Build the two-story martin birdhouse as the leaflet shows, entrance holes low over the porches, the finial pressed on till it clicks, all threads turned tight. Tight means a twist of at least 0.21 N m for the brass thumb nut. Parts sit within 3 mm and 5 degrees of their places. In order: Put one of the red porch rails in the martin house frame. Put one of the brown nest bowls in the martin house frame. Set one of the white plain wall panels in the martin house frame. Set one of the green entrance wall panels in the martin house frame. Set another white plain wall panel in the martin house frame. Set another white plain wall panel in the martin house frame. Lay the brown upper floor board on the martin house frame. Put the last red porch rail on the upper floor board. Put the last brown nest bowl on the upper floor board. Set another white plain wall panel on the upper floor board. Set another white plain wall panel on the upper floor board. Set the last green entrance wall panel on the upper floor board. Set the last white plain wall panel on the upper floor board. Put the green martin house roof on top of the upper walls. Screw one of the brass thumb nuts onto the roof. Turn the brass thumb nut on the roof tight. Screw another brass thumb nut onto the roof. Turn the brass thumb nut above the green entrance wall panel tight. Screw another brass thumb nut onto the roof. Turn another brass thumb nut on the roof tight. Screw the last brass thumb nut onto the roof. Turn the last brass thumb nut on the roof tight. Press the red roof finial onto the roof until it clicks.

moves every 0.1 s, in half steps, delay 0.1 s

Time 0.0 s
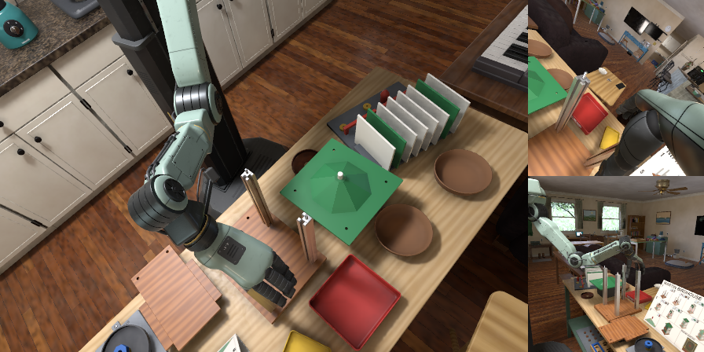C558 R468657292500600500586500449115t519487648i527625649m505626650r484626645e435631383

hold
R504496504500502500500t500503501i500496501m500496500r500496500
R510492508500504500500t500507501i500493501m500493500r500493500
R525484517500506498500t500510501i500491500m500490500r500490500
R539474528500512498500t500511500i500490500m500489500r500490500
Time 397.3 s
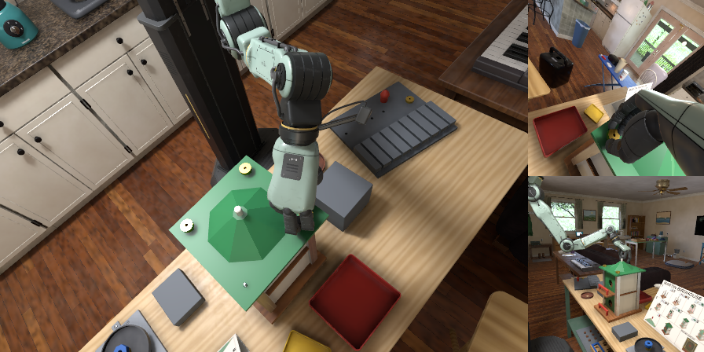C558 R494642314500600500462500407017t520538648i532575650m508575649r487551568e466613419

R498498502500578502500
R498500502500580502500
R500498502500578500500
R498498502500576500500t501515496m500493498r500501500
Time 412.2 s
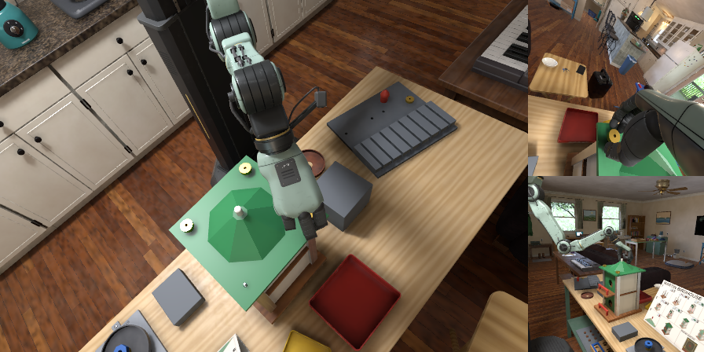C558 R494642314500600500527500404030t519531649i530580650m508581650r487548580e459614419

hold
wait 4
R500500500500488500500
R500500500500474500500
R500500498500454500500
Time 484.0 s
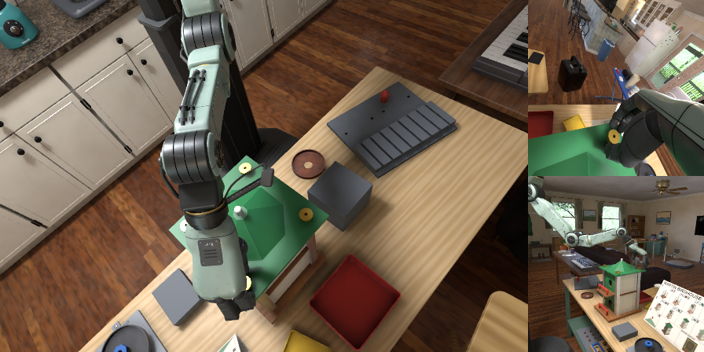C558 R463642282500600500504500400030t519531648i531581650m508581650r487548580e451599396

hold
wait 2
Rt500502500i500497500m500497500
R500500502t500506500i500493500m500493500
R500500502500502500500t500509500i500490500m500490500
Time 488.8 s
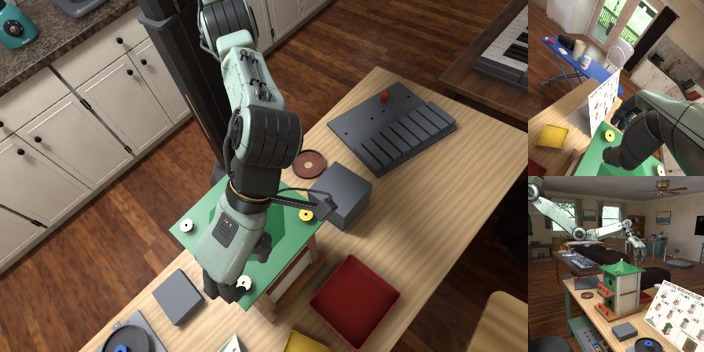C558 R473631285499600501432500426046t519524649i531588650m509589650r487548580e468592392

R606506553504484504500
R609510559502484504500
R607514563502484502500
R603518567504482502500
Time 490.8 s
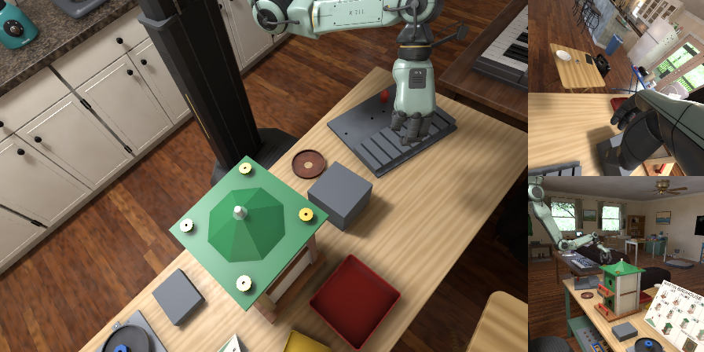C558 R559663379492600502497502400046t519524649i531588650m509589650r487548580e484618448

R525550609502476496500
R521552611502476496500
R515554611502476496500
R509556610502474496500
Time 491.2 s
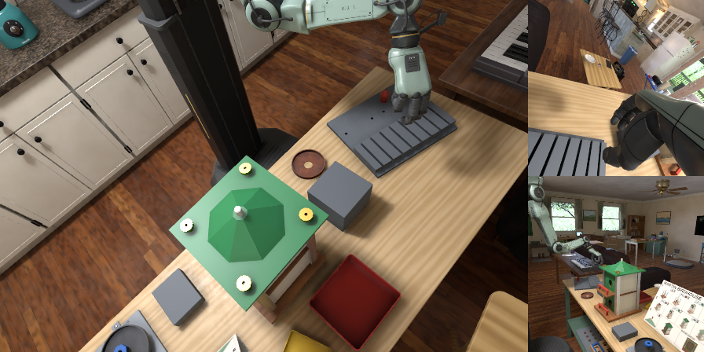C558 R565675404493600501516502401046t519524649i531588650m509589650r487548580e476622458

R505556610502474496500
R501558610502472496500
R495558608502472496500
R489558607502472496500
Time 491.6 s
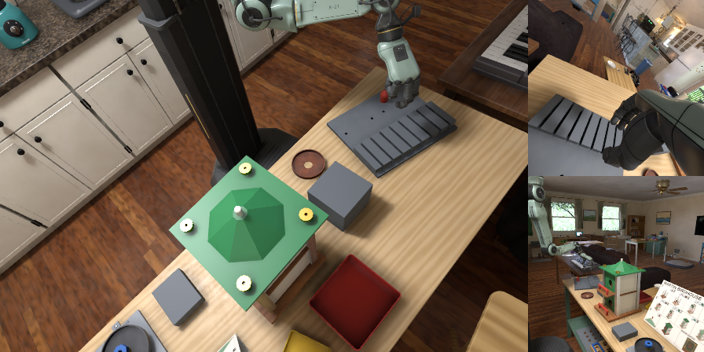C558 R566686425495600499533501406046t519524649i531588650m509589650r487548580e469624463

R484558601502474496500
R484550587502476496500
R485540569504480496500
R488528545504486496500
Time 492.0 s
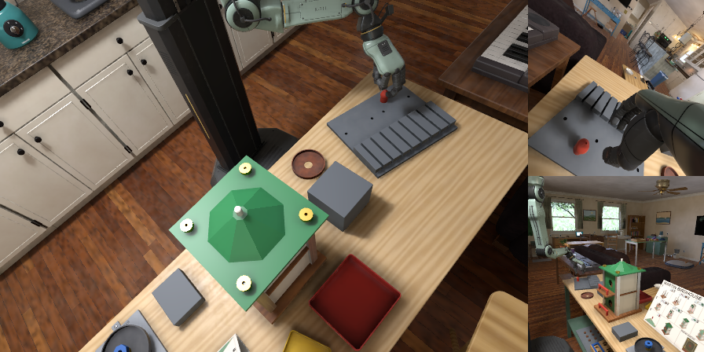C558 R563698447498600498551500414046t519524649i531588650m509589650r487548580e460625467

R491518524502492498500
R497508512
hold
hold
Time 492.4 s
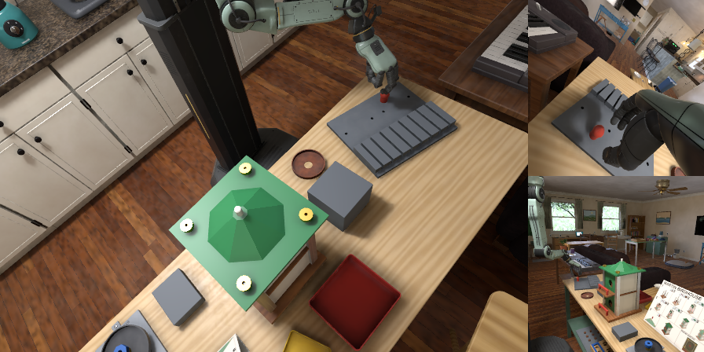C558 R561702454500600499557500418046t519524649i531588650m509589650r487548580e457626467

hold
hold
hold
hold
R508504500
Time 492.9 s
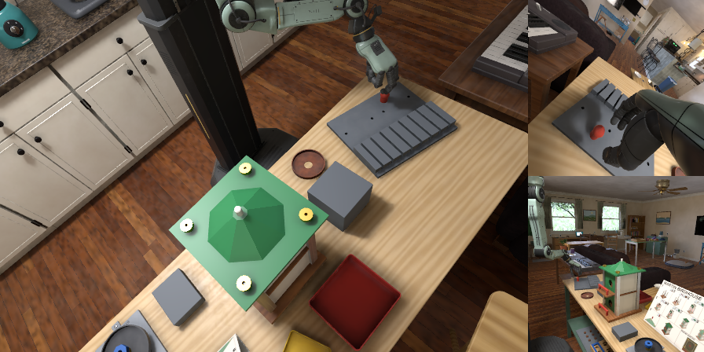C558 R561702454500600500557500418046t519524649i531588650m509589650r487548580e457626467

R516512497
R526522497
R532530497
R526534497502500498500
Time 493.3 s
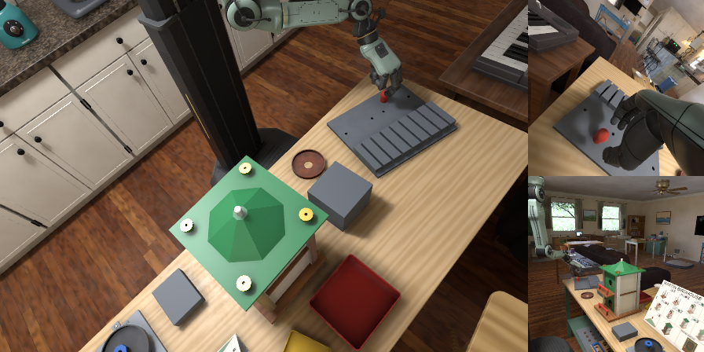C558 R566707454499600500557500418046t519524649i531588650m509589650r487548580e464625468

R514536499
R504536500
R500532500
R498526500
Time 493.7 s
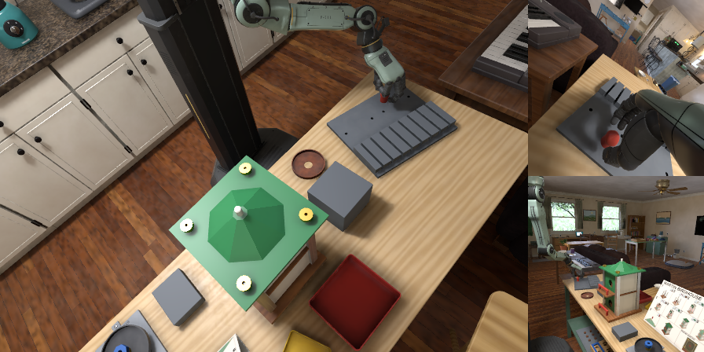C558 R568714454500600501557501418046t519524649i531588650m509589650r487548580e467624468

R500520500
R500512500
hold
hold
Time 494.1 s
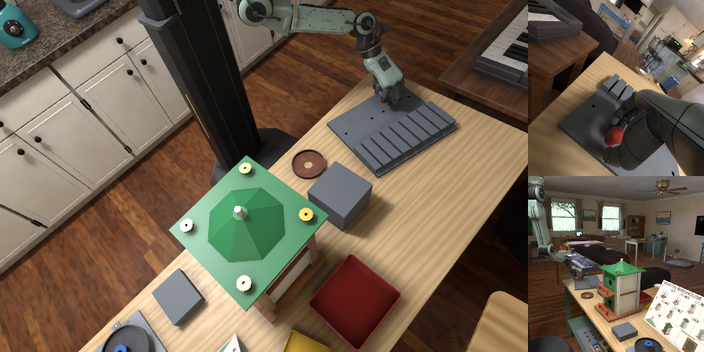C558 R568718454500600501557500418046t519524649i531588650m509589650r487548580e469624468

hold
Rt500505500i500498500m500497500
Rt500508500i500494500m500494500
Rt500511500i500491500m500491500
Rt500511500i500489500m500490500
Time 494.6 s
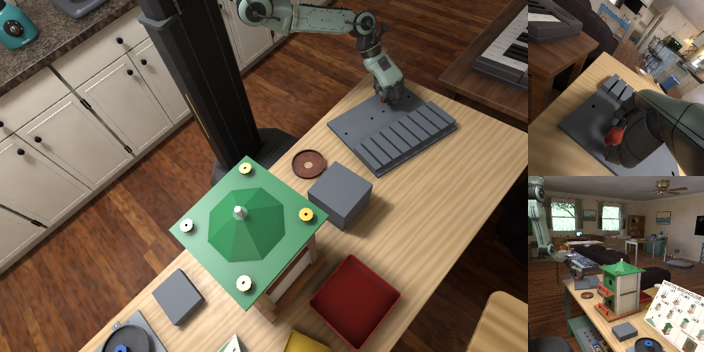C558 R568717454500600501557500418033t519531649i531583650m509583650r487548580e469624468

Rt500512500i500489500m500489500
Rt500504500i500494500m500494500
Rt500499499i500494499m499499499
Rt501507498i499497499m499496498r500500499
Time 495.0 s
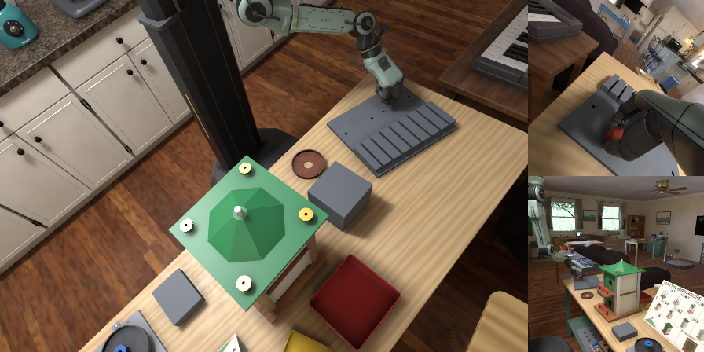C558 R568717454500600501557500418020t519536649i531574650m509576651r487548580e469624468

Rt501514496i499496498m499494497r500500497
Rt502517496i499496499m500493498r500500496
Rt501512497m500494498
Rr500500497
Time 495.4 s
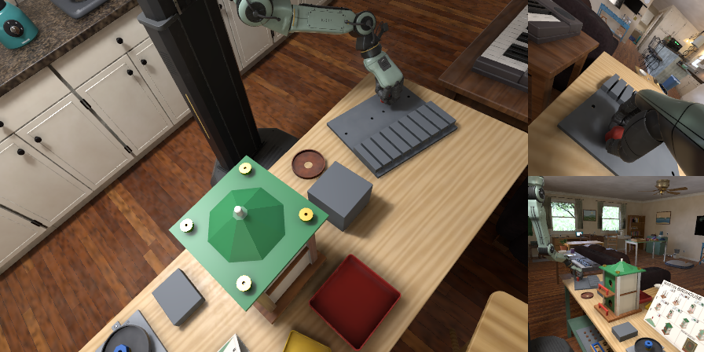C558 R568717454500600501557500418017t520539649i531574650m508576650r487548576e469624468

Ri499495498m500493497r500500497
Rr500500497
Rr500501497
R500498500r500501497
